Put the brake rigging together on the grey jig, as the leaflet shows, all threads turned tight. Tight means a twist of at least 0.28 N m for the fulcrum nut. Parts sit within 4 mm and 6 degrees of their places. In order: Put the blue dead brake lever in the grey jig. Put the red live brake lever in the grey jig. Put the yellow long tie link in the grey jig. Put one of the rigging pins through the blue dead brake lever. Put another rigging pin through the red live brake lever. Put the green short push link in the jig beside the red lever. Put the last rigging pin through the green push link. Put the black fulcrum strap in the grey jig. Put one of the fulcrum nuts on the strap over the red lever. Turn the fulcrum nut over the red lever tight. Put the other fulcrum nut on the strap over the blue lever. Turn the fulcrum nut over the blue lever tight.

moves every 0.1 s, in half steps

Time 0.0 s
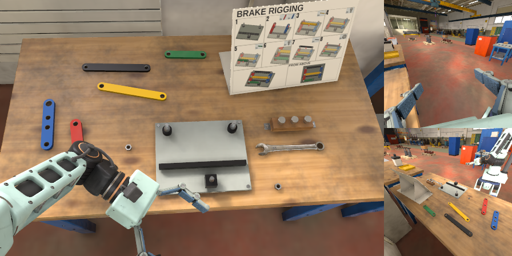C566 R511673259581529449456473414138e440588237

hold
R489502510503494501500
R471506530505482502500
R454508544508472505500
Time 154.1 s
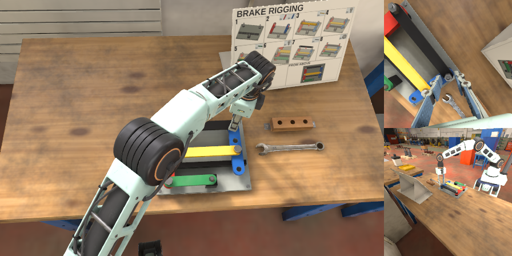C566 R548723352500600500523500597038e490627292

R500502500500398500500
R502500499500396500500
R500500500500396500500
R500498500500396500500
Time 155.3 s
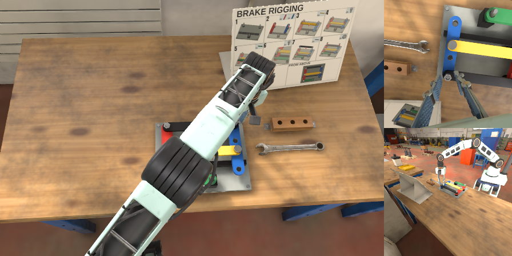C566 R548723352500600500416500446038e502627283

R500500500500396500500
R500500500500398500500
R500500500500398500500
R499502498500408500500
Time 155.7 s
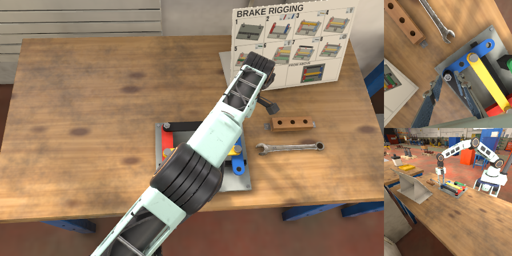C566 R548723352500600500477500403038e505628280

R500500500502424499500
R500500500502458499500
R500500500500484500500
R500500500
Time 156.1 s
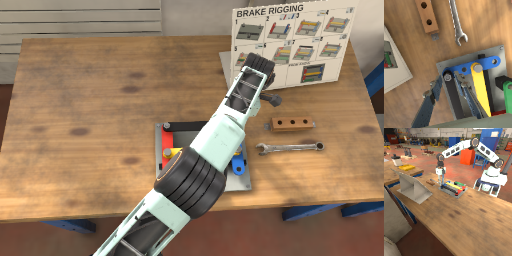C566 R548723352500600500505500400038e507628279

R500500500500502500462
hold
hold
hold
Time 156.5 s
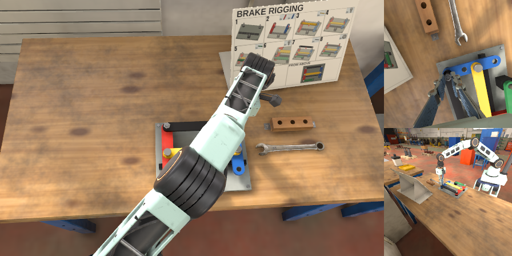C566 R548723352500600500504500400019e507628279

hold
hold
hold
hold
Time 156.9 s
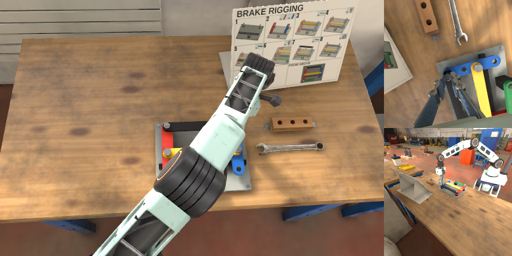C566 R548723352500600500504500400018e507628279

R500500500500506500500
R500500500500538500500
R500500500500574500500
R500500500500596500500
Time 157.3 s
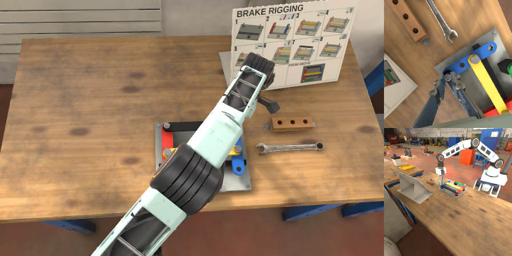C566 R548723352500600500467500406018e506627280

R500500500500606500500
R500500500500610500500
R499500498500608500500
R499500498500608500500
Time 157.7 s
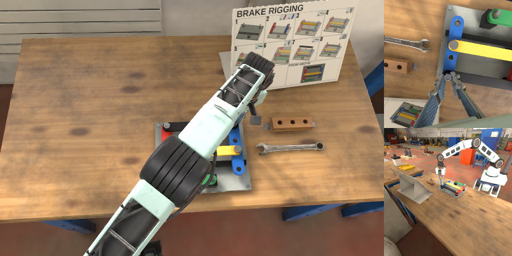C566 R548723352500600500408500461018e501626283

R499500498500606500500
R499500498501608502500
R499500498501608502500
R499500498500608500500
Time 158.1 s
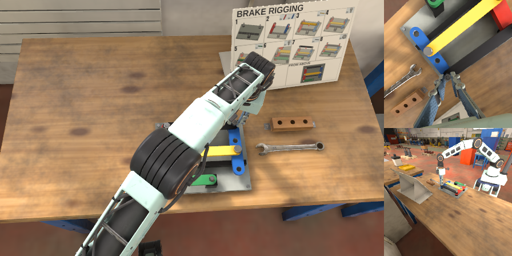C566 R548723352500600500409500541018e497626286

R499500498500608500500
R497500499501608502500e488502509
R497500499501608502500
R497500499501610502500
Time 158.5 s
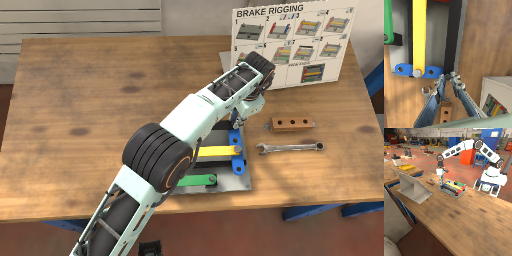C566 R548723352500600500468500595018e494627289

R497500499501608502500
R497500499500610500500
R497500499500606500500
R497500499502606499500
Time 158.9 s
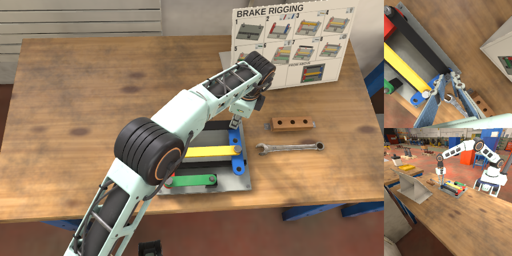C566 R548723352500600500547500588018e490628292

R498500501502610499500
R498500501502610499500
R498500501502608499500
R498500501502608499500
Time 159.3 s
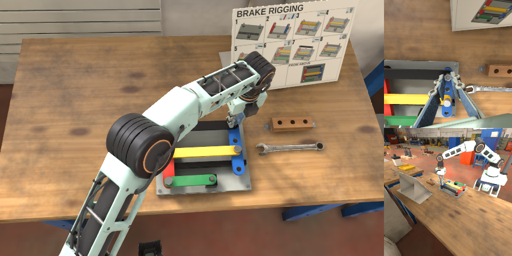C566 R548723352500600500597500525018e486629295

R498500501502606499500
R498500501500598500500
R499500503500578500500
R501500502502546499500
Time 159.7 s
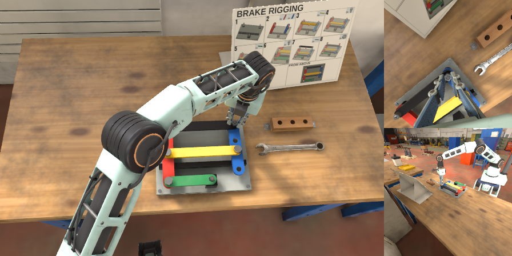C566 R548724352500600500592500460018e483631298

hold
R501500502500502500500
hold
hold
R501500502500498500513
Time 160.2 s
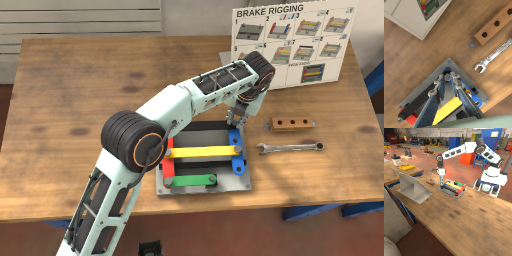C566 R548724352500600500590500457018e483631298

hold
R500500500
R501500497500500500500
R499500498500494500500
